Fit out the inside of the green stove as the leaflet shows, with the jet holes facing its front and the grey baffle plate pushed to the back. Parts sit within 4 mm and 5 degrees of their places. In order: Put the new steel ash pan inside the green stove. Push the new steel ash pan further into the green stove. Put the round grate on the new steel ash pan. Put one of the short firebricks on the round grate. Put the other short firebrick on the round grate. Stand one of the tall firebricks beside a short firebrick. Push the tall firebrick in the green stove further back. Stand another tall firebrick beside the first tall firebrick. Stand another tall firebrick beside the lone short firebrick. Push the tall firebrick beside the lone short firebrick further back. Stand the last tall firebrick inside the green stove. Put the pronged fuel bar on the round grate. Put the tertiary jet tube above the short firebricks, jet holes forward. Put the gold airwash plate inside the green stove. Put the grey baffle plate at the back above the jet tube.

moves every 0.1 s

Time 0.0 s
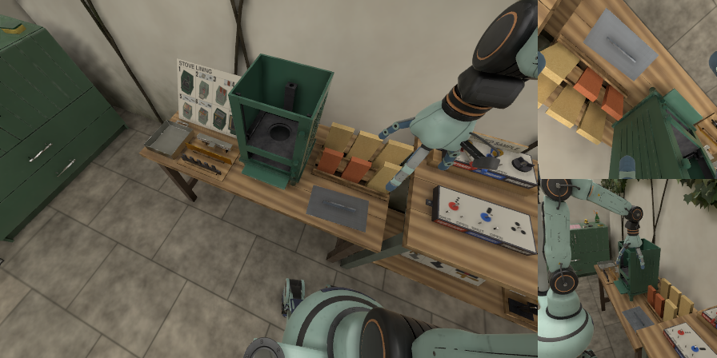C561 R577595317500600501401500515142t500418647i571541647m429541647e554502239 E509561

Rt500501500i499500500m501500500
R498502499500499500500t500512500i490494500m510494500
R495506498500497500500
R490511496500495500500t500511499i491495499m509495499
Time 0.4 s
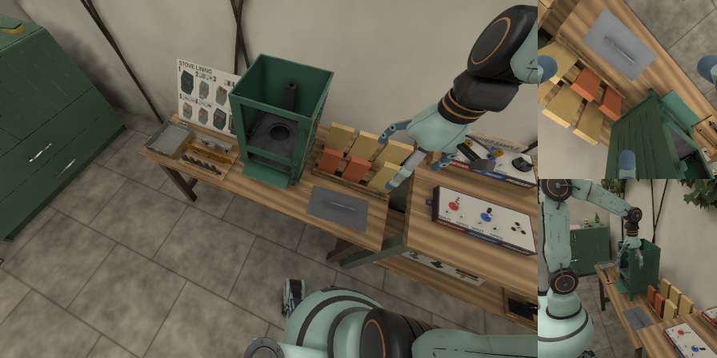C561 R576597316500600501401500512126t500429647i561535647m439535647e554502238 E509561

R485516493500493500500t500507499i491495499m509495499
R480521491500490500500t500506500i490495500m510495500
R476525490500488500500t500505500i490494500m510494500
R476525490500488500500t500506500i489494500m511494500
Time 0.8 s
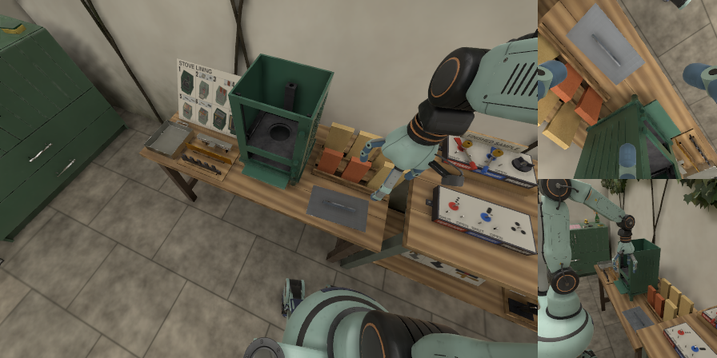C561 R567607312500600500400500497104t500437647i551529647m449529647e554502237 E509561

R479522491500490500500t500507500i490494500m510494500
R483517493500492500500t500508500i490494500m510494500
R489511495500494501500t500508500i490494500m510494500
R494506498t500508500i490494500m510494500
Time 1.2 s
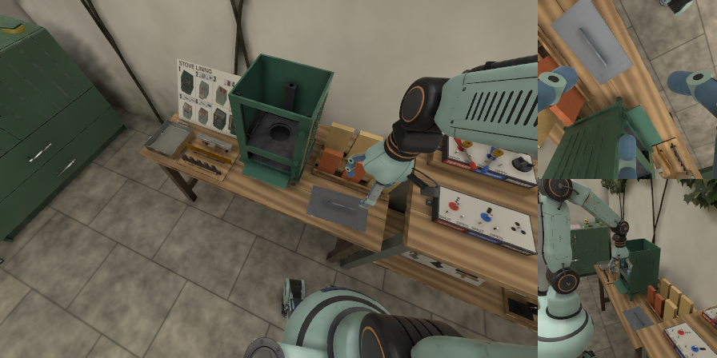C561 R561613309500600500401500486083t500445647i540523647m460523647e554502237 E509561

R498503499t500509500i490494500m510494500
R500501500500500500500t500510500i490494500m510494500
R500500500t500512500i490494500m510494500
Rt500512500i489494500m511494500
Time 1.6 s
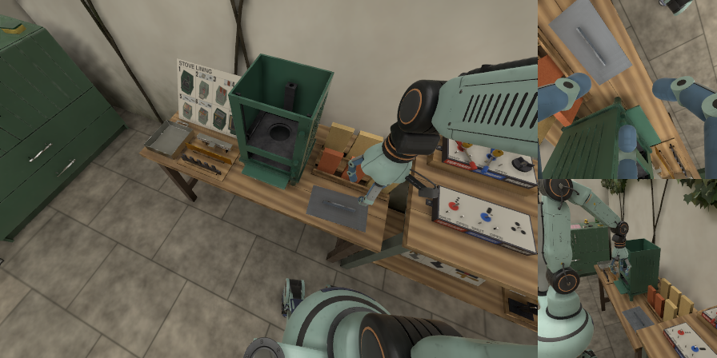C561 R560614309500600500401500486054t500459647i527516647m473516647e554502238 E509561

Rt500512500i489494500m511494500
Rt500512500i489494500m511494500 B500501500
Rt500512500i495497500m505497500 B500503500
Rt500512500i495497500m505497500 B501504499
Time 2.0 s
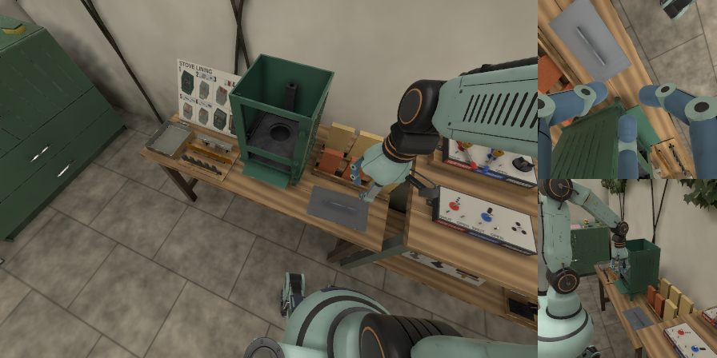C561 R560614309500600500401500486028t500474647i517510647m483510647e554502238 E509561

Rt500512500i497498500m503498500 B501506498
Rt500502499i494496498m506496498 B501508498
Rt500509496i484491492m516491492 B502510498
Rt500503499i496498498m504498498 B502512498
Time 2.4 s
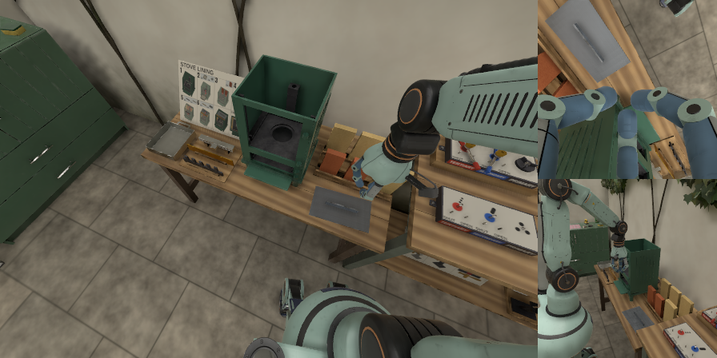C561 R560614309500600500401500486007t500483645i507504643m493504643e555502238 E509561

Rt500510497i491495495m509495495 B502514498
Rt500499503i507504504m493504504 B503515498
Rt500500501i500500501m500500501 B503517497
Rt500496502i507504503m493504503 B503519496
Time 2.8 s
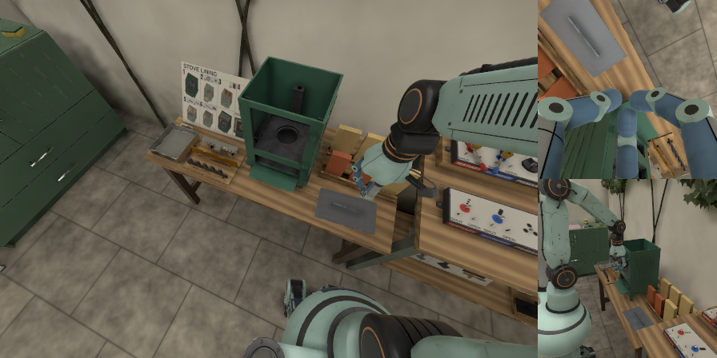C561 R560614309500600500401500486008t500485646i509505645m491505645e555502237 E509561

B503520496
B504521496
B504524496
B504525495
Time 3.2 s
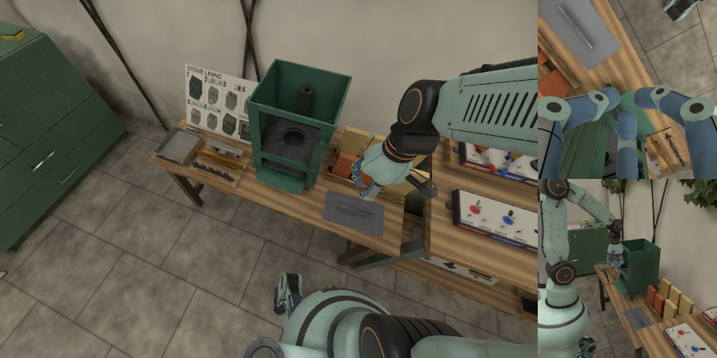C561 R560614309500600500401500486016t500484646i514508646m486508646e555502237 E509561

B504526495
B505527495
B505529495
B505531494
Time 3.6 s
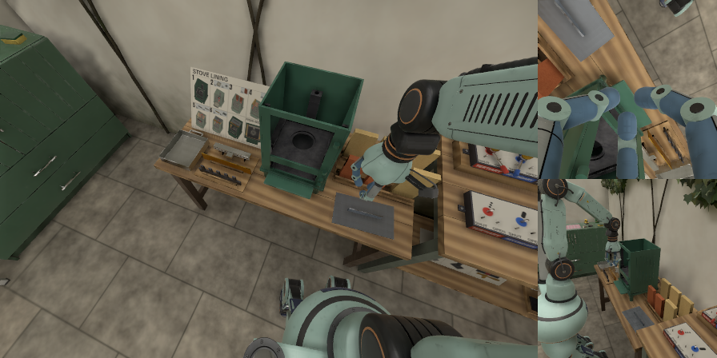C561 R560614309500600500401500486016t500484646i514508646m486508646e555502237 E509561

B505532494
B505532494
B506534494
B506535494
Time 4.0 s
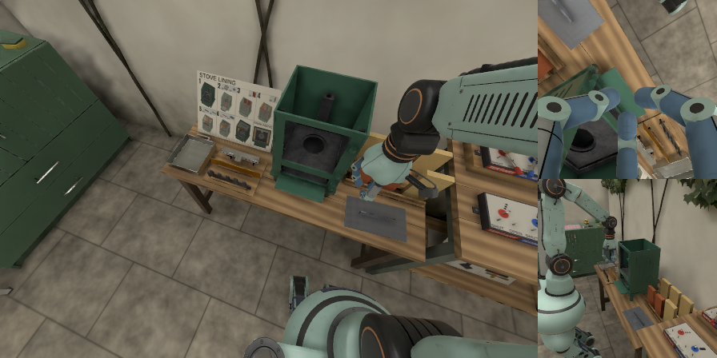C561 R560614309500600500401500486016t500484646i514508646m486508646e554502238 E509561

B506536493
B506536493
B507537493
B507538493
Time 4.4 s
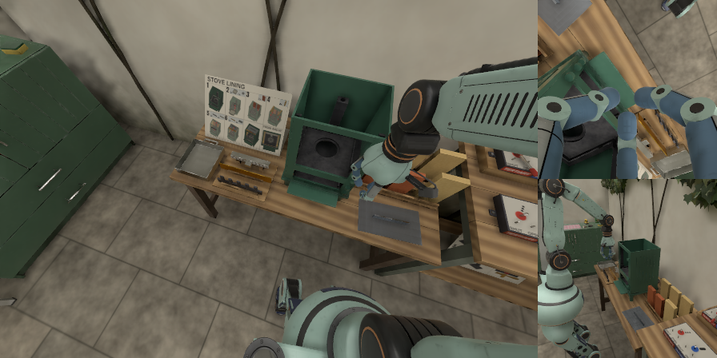C561 R560614309500600500401500486016t500484646i514508646m486508646e556502237 E509561

B506539493
B506539493
B507539493
B507540493
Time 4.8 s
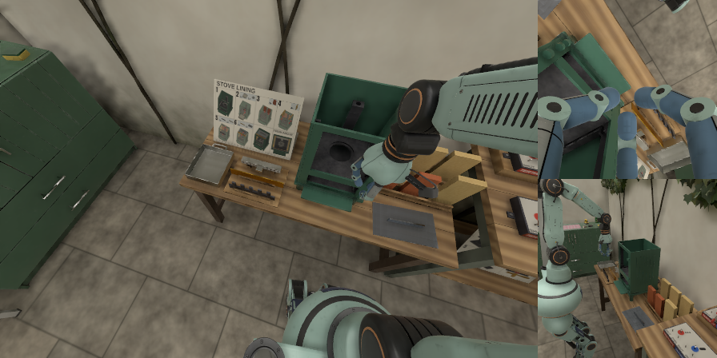C561 R560614309500600500401500486016t500484646i514508646m486508646e554502238 E509561

B507541492
B507541492
B507540492
B507541493
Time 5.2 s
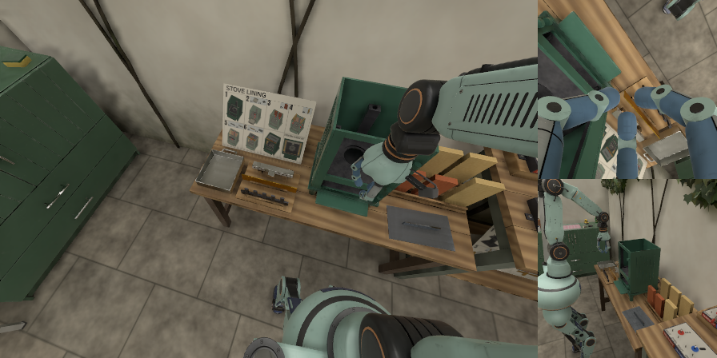C561 R560614309500600500401500486016t500484646i514508646m486508646e556502237 E509561

B507541493
B507541492
B507540492
B507540493
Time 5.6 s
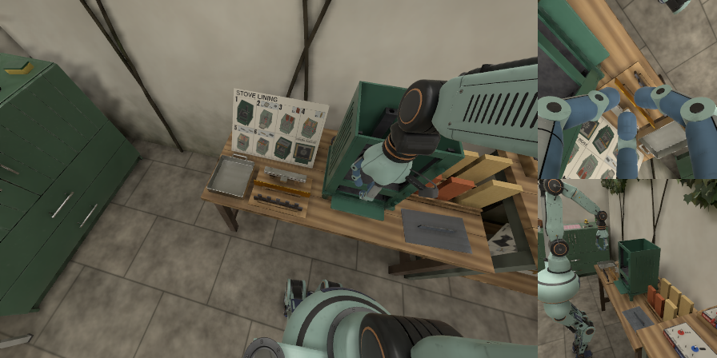C561 R560614309500600500401500486016t500484646i514508646m486508646e556502237 E509561

B506540493
B506539493
B507539493
B507538493
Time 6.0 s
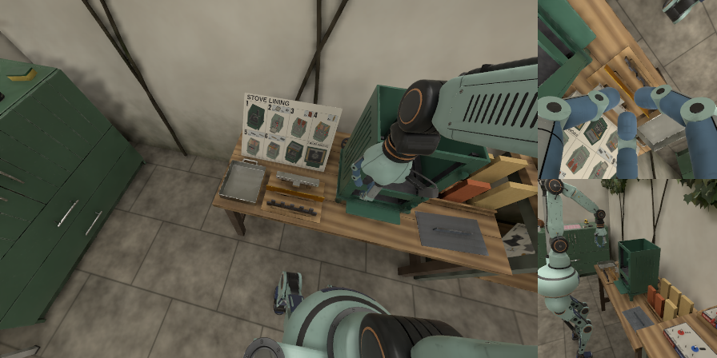C561 R560614309500600500401500486016t500484646i514508646m486508646e556502237 E509561

B506538493
B506537493
B506536493
B506535493
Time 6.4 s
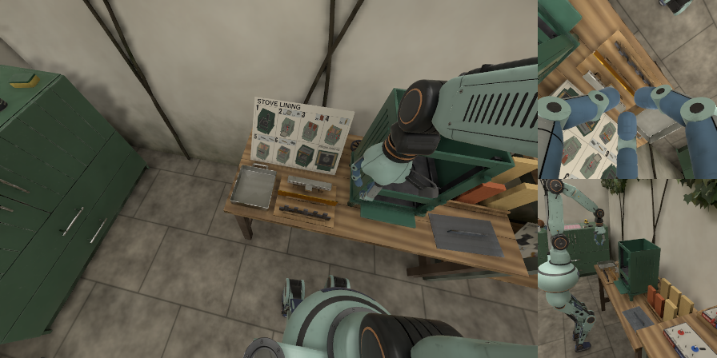C561 R560614309500600500401500486016t500484646i514508646m486508646e556502237 E509561

B506534494
B506533494
B505532494
B505531494
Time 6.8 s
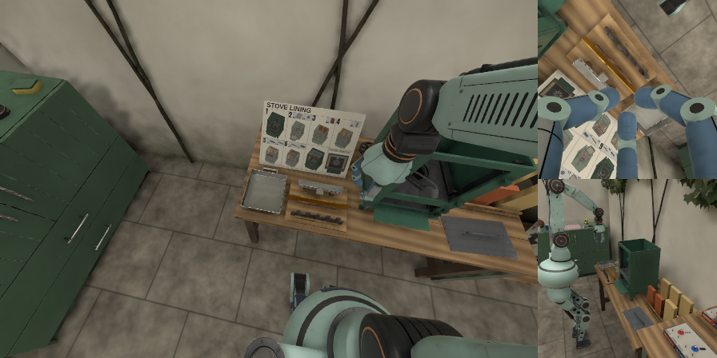C561 R560614309500600500401500486016t500484646i514508646m486508646e556502237 E509561

B505529494
B505528495
B504527495
B504525495
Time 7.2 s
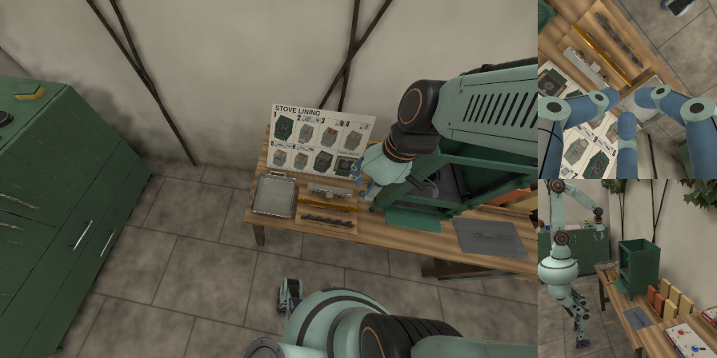C561 R560614309500600500401500486016t500484646i514508646m486508646e555502237 E509561

B504523496
B504522496
B504521496
B503519496
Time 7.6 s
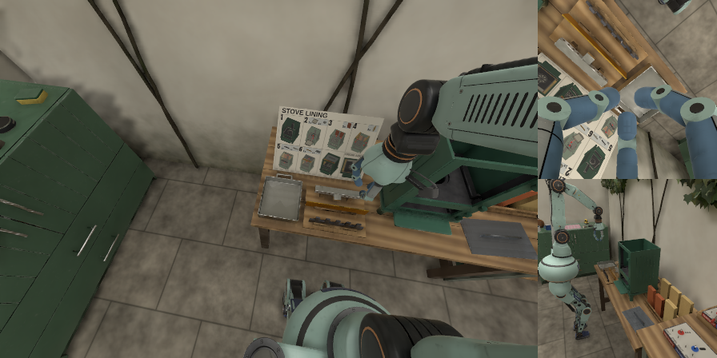C561 R560614309500600500401500486016t500484646i514508646m486508646e555502237 E509561

B503518497
B502516498
B502514498
B502512497
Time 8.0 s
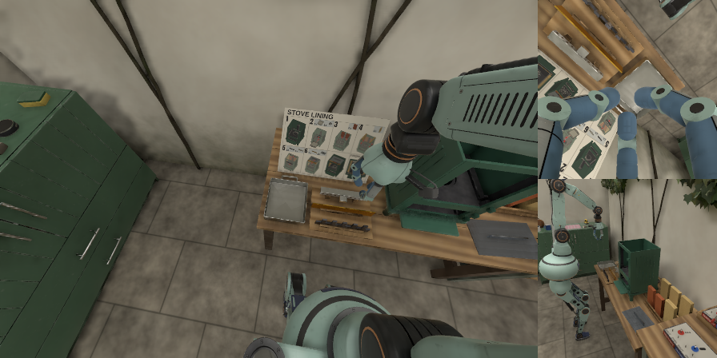C561 R560614309500600500401500486016t500484646i514508646m486508646e555502238 E509561

B502510498
B502509499
B501507499
B501505499
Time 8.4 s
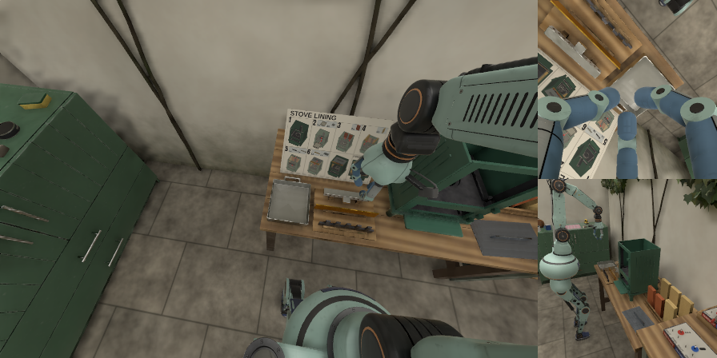C561 R560614309500600500401500486016t500484646i514508646m486508646e554502238 E509561

B500503499
hold
hold
hold
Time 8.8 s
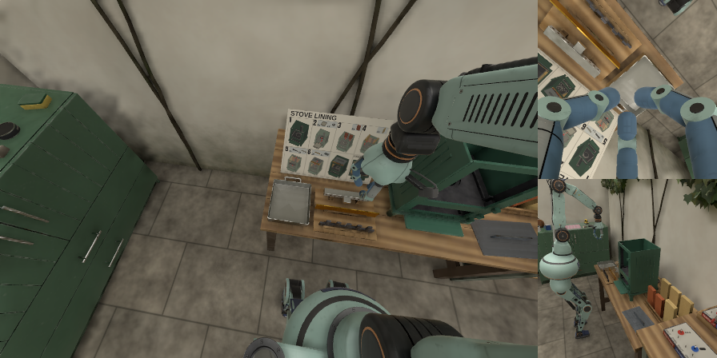C561 R560614309500600500401500486016t500484646i514508646m486508646e554502238 E509561

hold
hold
E494497
E473487
E442471
